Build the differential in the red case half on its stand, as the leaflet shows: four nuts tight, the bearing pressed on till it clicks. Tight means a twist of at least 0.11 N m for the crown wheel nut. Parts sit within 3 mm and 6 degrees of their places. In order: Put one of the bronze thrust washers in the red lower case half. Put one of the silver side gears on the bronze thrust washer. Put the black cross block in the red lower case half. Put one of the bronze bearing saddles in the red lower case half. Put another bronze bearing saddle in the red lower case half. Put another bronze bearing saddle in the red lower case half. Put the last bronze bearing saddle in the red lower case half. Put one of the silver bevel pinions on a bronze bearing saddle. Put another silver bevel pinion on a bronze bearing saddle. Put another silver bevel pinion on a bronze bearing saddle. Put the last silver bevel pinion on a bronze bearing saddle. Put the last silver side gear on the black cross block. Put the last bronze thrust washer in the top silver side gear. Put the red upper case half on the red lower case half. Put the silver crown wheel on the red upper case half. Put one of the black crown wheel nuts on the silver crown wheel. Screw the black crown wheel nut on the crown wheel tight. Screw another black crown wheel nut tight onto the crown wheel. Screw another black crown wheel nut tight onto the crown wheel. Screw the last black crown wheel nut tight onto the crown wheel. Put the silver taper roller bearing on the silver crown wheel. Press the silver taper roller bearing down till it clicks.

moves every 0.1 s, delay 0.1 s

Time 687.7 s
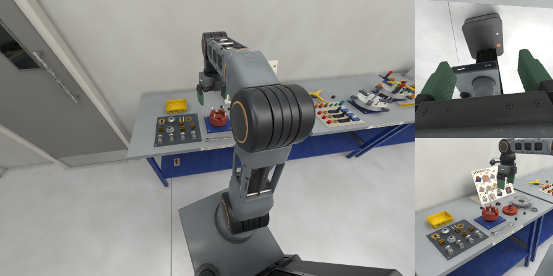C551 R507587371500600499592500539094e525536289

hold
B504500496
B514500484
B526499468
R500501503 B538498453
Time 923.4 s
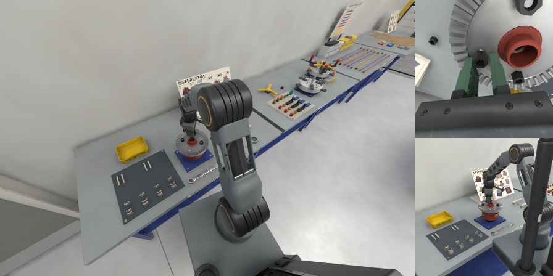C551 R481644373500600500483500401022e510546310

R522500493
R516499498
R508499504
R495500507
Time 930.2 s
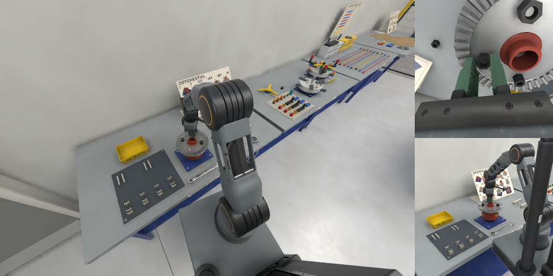C551 R481644374500600499483499401021e511547311

R492500499
R497500494
R507500492
R516499494
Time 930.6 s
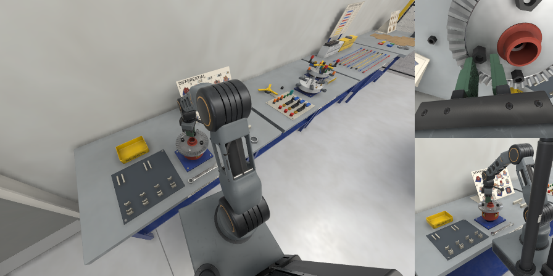C551 R479644373500600500483500401021e510547310

R514500497
R507500501
hold
hold
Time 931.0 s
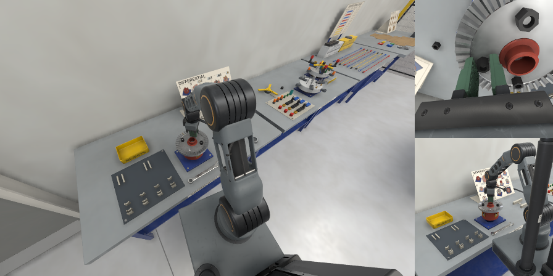C551 R483644373500600500483500401020e512546310

hold
R500500500500500500480
hold
hold
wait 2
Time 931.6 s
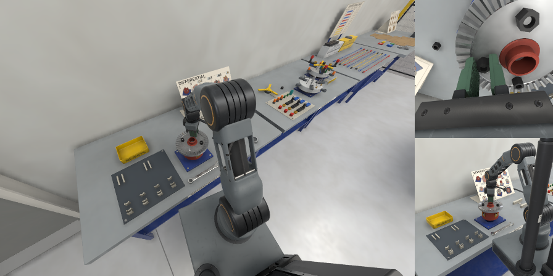C551 R483644373500600500483500401017e512546310

hold
R500499500500501500500
R500499500500503500500
R500499500500508500500
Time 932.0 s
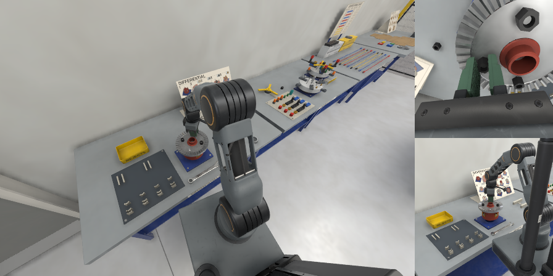C551 R483644373500600500482500402016e512546310

R500499500500515500500
R500499500500520500500
R500499500500521500500
R500499500500517500500
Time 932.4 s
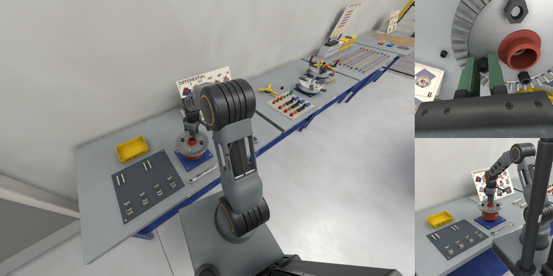C551 R483644373500600500459500409016e511546310

R500499500500511500500
R500499500500506500500
hold
hold
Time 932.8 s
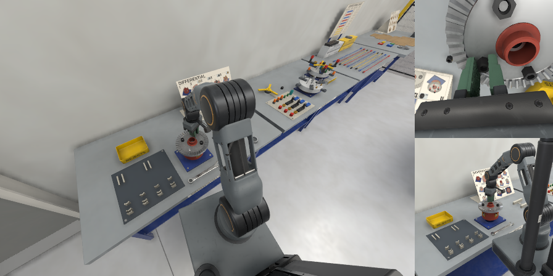C551 R483644373500600499448500415017e511546310

hold
hold
hold
hold
hold
R500499500500502500512
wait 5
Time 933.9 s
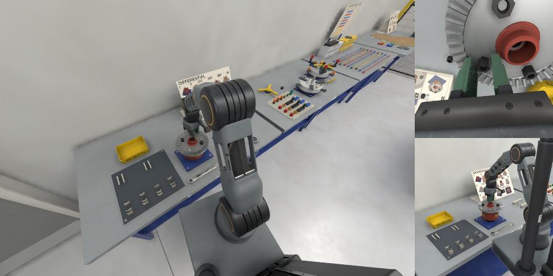C551 R483644373500600499447500415029e511546310

R500498500
R500494500
R500489501500499500500
R500485504500498500500
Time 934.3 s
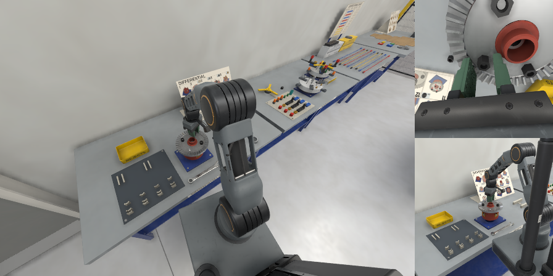C551 R483642373500600500446500416029e512546309

R500488515500494500500
R500497529500488500500
R499512542500483500500
R498524553500478500500
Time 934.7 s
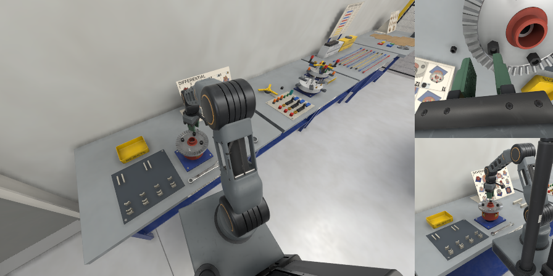C551 R483638380500600500455500410029e511547312

R499534554500477500500
R499541547501480500500
R499541534501486500500
R500536519501492500500
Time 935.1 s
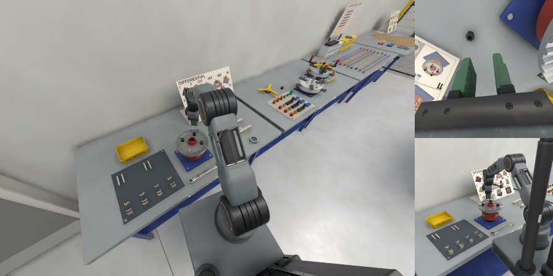C551 R482652402500600499486499401029e507565331

R500526508501496500500
R500514502
R500506500
R500502500
